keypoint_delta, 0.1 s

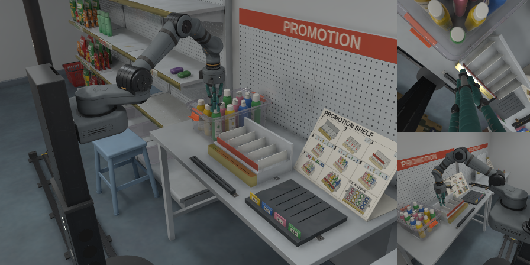R 41 733 1682, 1 100 1, 86 -1 51, 20. Base. Camera 944, -2 45 89, 100 5 0

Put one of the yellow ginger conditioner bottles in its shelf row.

R500499499500501500500501500 B500547500
